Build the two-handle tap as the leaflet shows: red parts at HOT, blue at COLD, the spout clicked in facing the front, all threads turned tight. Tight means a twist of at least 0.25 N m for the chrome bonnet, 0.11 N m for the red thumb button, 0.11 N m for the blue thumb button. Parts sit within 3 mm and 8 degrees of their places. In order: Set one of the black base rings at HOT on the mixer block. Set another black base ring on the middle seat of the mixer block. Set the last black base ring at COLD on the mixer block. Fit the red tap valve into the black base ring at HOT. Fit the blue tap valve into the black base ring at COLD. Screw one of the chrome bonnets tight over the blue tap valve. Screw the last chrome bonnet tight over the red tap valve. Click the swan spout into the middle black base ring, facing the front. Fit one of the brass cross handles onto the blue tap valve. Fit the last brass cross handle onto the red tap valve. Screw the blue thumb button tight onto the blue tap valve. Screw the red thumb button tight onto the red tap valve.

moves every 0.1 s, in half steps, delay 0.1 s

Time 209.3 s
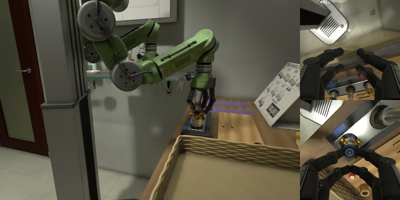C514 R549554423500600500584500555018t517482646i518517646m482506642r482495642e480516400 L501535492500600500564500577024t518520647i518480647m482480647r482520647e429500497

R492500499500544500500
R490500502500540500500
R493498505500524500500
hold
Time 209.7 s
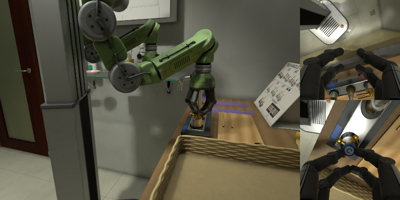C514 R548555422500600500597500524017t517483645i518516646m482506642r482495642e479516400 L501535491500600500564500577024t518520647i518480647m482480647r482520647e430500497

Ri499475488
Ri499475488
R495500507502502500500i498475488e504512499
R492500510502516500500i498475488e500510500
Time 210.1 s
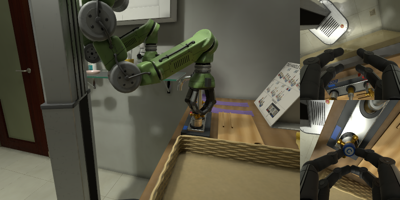C514 R548554422500600499598500522017t517483646i518516646m482506642r482495642e479517400 L501535491500600500564500577024t518520647i518480647m482480647r482520647e429500497

R490498512502530500500i498475488
R488498510502536502500i498475488
R490498510502536502500i498475488
R489498508500536500500t502518493i498474488
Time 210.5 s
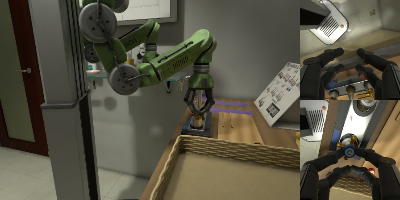C514 R547555423500600501600500501018t517482646i518517646m482506642r482495642e478518400 L501535491500600500564500577024t518520647i518480647m482480647r482520647e430500497

R491498508500534500500i498474488
R493500505500522500500i498474488
Rt500517493i498473487
Rt500516493i498473487
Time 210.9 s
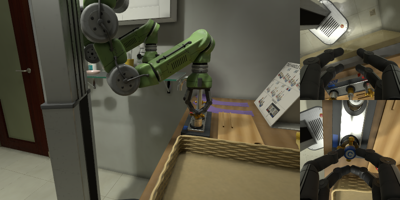C514 R546554423500600500598500481018t519484646i518517646m482506642r482495642e478519399 L501535492500600500564500577024t518520647i518480647m482480647r482520647e430500497

Ri498473487
Rt500512495i498479491m500489495r500510495
Rt500504499i499493498m500496499r500504499
Rt500499500i500501500m500501500r500499500
Rt500499500i500501500r500499500
Rt500498500i500501500m500502500r500498500
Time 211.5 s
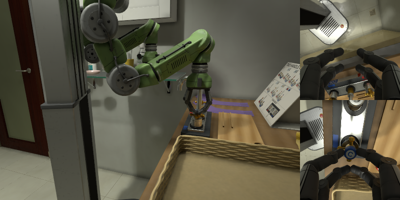C514 R545554424500600500598500481021t518482646i518520647m482507643r482494643e478519399 L501535492500600500564500577024t518520647i518480647m482480647r482520647e430500497

Rt500497500i500501500m500502500r500498500
Rt500494500i500504500m500508501r500492501
Rt500494500i500507499m500513502r500486502
Ri500505500m500513503r500486503
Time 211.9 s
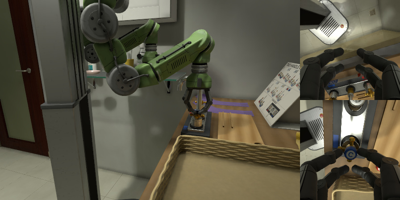C514 R545555424500600500598500481029t518478646i518523647m482513643r482489643e477519399 L501535492500600500564500577024t518520647i518480647m482480647r482520647e430500497

Rt500498501i500502500m500510503r500489503
R500496500m500506502
R500480498
R503462495502496500500r500498500
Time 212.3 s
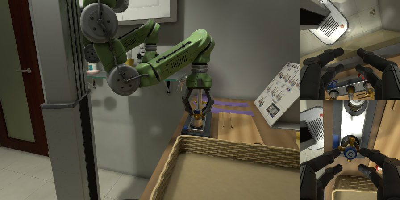C514 R545554424500600500598500481036t518474647i518526646m482524646r482476647e478519399 L501535492500600500564500577024t518520647i518480647m482480647r482520647e430500497

R514460487500474500500m500501500
R529470479500448500500m500501500
R540488475500422500500
R548504471500404500500
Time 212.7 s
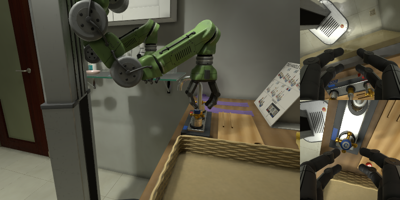C514 R550547421500600501600500508036t518474647i518526646m482526646r482474646e480513400 L501535492500600500564500577024t518520647i518480647m482480647r482520647e430500497

R548512473500396500500
R546514476500394500500
R542516476500394498500
R541518479500392498500
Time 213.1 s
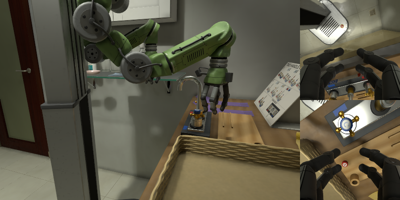C514 R560550415498600500567501575036t518474647i518526646m482526646r482474646e488510400 L501535492500600500564500577024t518520647i518480647m482480647r482520647e430500497

R539520477500392498500
R538522475500394498500
R533524470502394498500
R526526465500394498500
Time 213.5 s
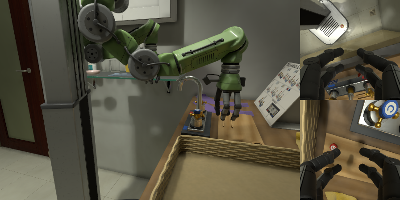C514 R569555410499600500494500600036t518474647i518526646m482526646r482474646e494507400 L501535492500600500564500577024t518520647i518480647m482480647r482520647e430500497

R513528459500400498500
R501532457500412498500
R494536467500442498500
R493536481500472500500
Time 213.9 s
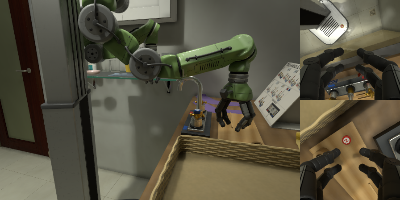C514 R572562402500600500432500573036t518474647i518526646m482526646r482474646e496507398 L501535492500600500564500577024t518520647i518480647m482480647r482520647e430500497

R495522493500490500500
R498508498
hold
hold
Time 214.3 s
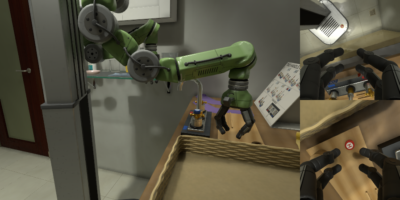C514 R571566400500600500427500568036t518474647i518526646m482526646r482474646e495508397 L501535491500600500564500577024t518520647i518480647m482480647r482520647e430500497

hold
hold
R498510500
R498524498
R498538498
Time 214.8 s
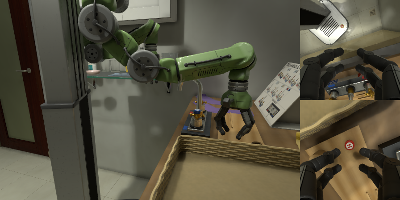C514 R571567400499600500427500568036t518474647i518526646m482526646r482474646e495508397 L501535491500600500564500577024t518520647i518480647m482480647r482520647e430500497

R500542500
R498536500
R498526500
R498512498
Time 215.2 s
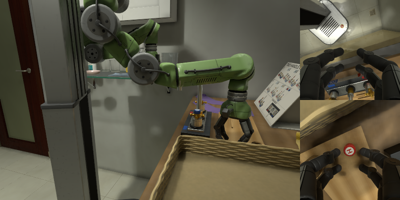C514 R571576400499600500427500568036t518474647i518526646m482526646r482474646e495510397 L501535492500600500564500577024t518520647i518480647m482480647r482520647e430500497

hold
hold
R498500500
Rt500503500i500498500m500498500r500503500
R498500500t500509500i500492500m500492500r500508500
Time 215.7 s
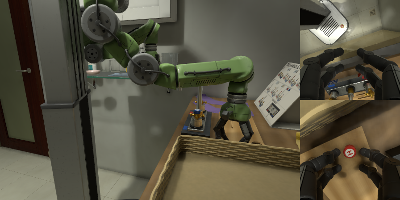C514 R571577400500600500427500568035t518475647i518526646m482526646r482474646e495511397 L501535492500600500564500577024t518520647i518480647m482480647r482520647e430500497

Rt500512500i500488500m500488500r500512500
R498500500t500506500i500489500r500510500
Rt500500499i500501500m500495500r500505500
Rt500505498i500495498m500498499r500502499
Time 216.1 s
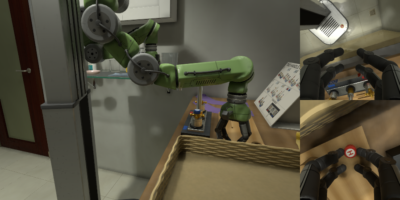C514 R571577400500600500427500568021t518482648i518519648m482515647r482485647e495511397 L501535492500600500564500577024t518520647i518480647m482480647r482520647e430500497

Rt500511497i500489496m500493497r500507497
Rt500514495i500482493m500487494r500513494
Rt500514495i500481493m500487495r500512495
Rt500512495m500492497
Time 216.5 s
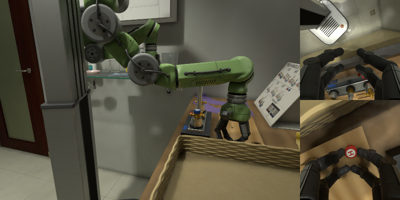C514 R571577400500600500427500568019t518484647i518520647m482507643r482494643e495511397 L501535492500600500564500577024t518520647i518480647m482480647r482520647e430500497

R498496500t500509497i500486496m500499500r500501500
R498480500t500506498i500490497m500504501r500497501
R501460504500498498500
R506442521500484498500
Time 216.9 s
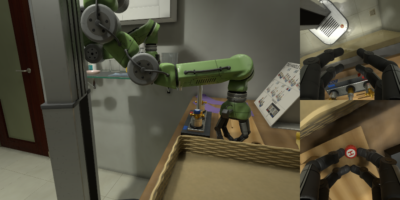C514 R571574400500600500427500568020t518484647i518520647m482508644r482492644e495510397 L501535491500600500564500577024t518520647i518480647m482480647r482520647e430500497

R509432541500462500500
R509438561500434502500
R505448574500410502500t500507497i500488496m500498499r500501499
R499460577500400500500t500509497i500486495m500496499r500503499
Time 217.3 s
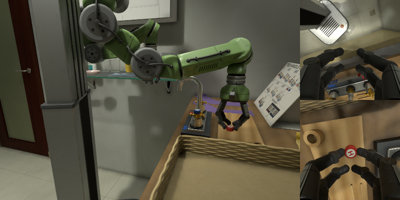C514 R573561410500600500408500538020t518484647i518520647m482510644r482491644e497507400 L501535491500600500564500577024t518520647i518480647m482480647r482520647e430500497

R493466576502396500500t500510496i500484494m500495498r500504498
R491472573502396500500t500511496i500483494m500495498r500505498
R490474569502394500500t500512495i500482493m500494497r500506497
R490478567500396500500t500513495i500481493
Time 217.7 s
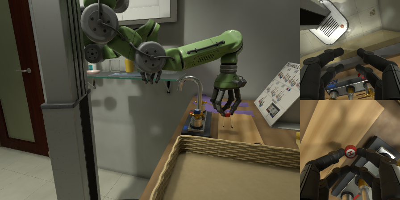C514 R572555426500600500407500463019t518484647i518519647m482507643r482493643e498502404 L501535492500600500564500577024t518520647i518480647m482480647r482520647e430500497

R491480565500396500500r500506498
R491480565500396502500
R491480565502396502500
R489480565502396500500
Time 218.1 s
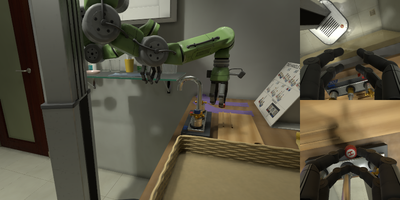C514 R571551439500600500451499413019t518484647i518519647m482506642r482494643e500498409 L501535492500600500564500577024t518520647i518480647m482480647r482520647e430500497

R485482564502396500500
R483482562502396500500
R480482560502396500500
R476484561500396500500
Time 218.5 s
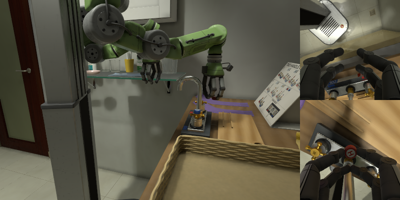C514 R568547454500600500534500406019t518484647i518519647m482506643r482494643e502493415 L501535492500600500564500577024t518520647i518480647m482480647r482520647e430500497

R474488561500398500500
R476496557500410500500
R478506549502428500500
R483520531502458502500
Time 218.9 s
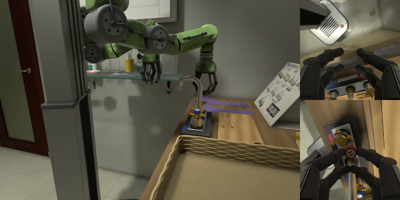C514 R563545467500600499587500450019t518484647i518519647m482506643r482494643e502489421 L501535492500600500564500577024t518520647i518480647m482480647r482520647e430500497

R489530516502484500500
R495522505t500511496i500484494m500497499r500503499
R498508498500500500500t500507498i500489497m500502501r500498501
Rt500506498i500490497m500503501r500497501
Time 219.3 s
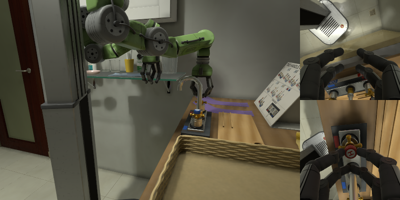C514 R561550471500600500593500462019t518484647i518520647m482507643r482494643e501490422 L501535492500600500564500577024t518520647i518480647m482480647r482520647e430500497

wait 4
R498498498
hold
hold
R496506499502500500500
R493514497
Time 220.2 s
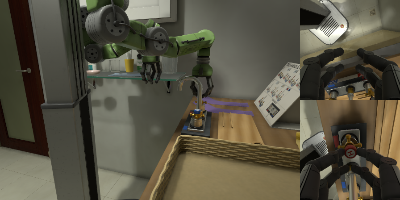C514 R561550470499600499593500462020t518483647i518520647m482509644r482491644e501490423 L501535492500600500564500577024t518520647i518480647m482480647r482520647e430500497

R495516497
R498514498
hold
R498502498
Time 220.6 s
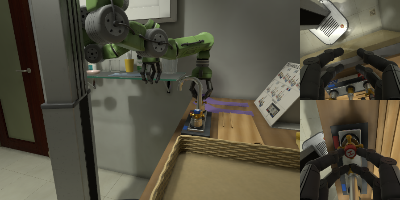C514 R561553470500600500593500462020t518483647i518520647m482509644r482491644e501491422 L501535492500600500564500577024t518520647i518480647m482480647r482520647e430500497

Rt500508497
Rt500507497
R497500496500504500500
R494500499500528498500i500490497
R490500502500558498500
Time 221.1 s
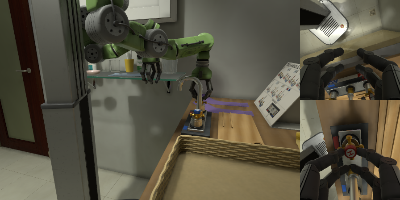C514 R561554471500600500592500461020t518483647i518520647m482509644r482491644e501491422 L501535492500600500564500577024t518520647i518480647m482480647r482520647e430500497

R487500506500586500500t500508498i500489497m500499500r500501500
R488500512500606500500t501510497i500487496m500497499r500503499
R490500514500614500500i500485495m500495498r500504498
R495500515500616500500t500511496i500483494m500495498r500505498
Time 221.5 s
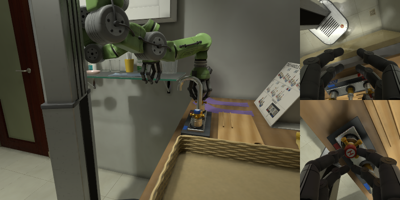C514 R559554472500600500556500417020t518484647i518520647m482508644r482492644e500494423 L501535492500600500564500577024t518520647i518480647m482480647r482520647e430500497

R499500516500618500500t500513495i500482493m500494498r500506497
R503500516500618500500r500506497
R506500513500616500500i500482493
R508500511500618500500m500495497
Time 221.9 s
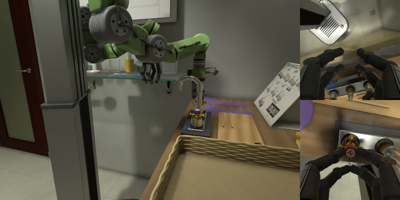C514 R558554476500600500484500401019t518484647i518519647m482506643r482494643e501496425 L501535492500600500564500577024t518520647i518480647m482480647r482520647e430500497

R512500510500618500500
R515500505500616500500
R516498501500616498500
R516500499500618498500
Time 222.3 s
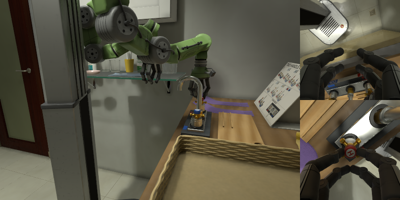C514 R561554479500600499409499458019t518484647i518519647m482506642r482494643e504497428 L501535492500600500564500577024t518520647i518480647m482480647r482520647e430500497

R515500495502618500500
R514500489502616500500
R514500487500616500500
R511500484500616500500
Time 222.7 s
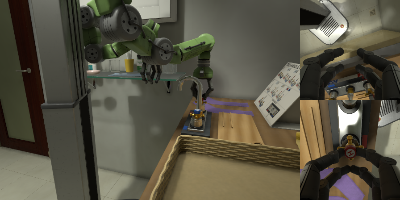C514 R565554478500600500409500541019t518484647i518519647m482506642r482494643e506498428 L501535492500600500564500577024t518520647i518480647m482480647r482520647e430500497

R507500481500618500500
R505500481500616500500
R500500480500616500500
R496500478500616500500
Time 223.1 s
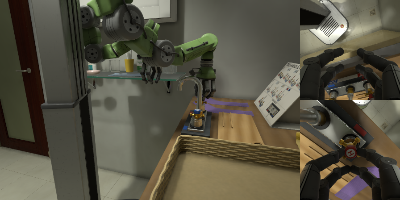C514 R567554475499600500472500596019t518484647i518519647m482506642r482494643e508500427 L501535492500600500564500577024t518520647i518480647m482480647r482520647e430500497

R492500479500618500500
R489500482500618500500
R485500484500616500500
R483500487500614500500
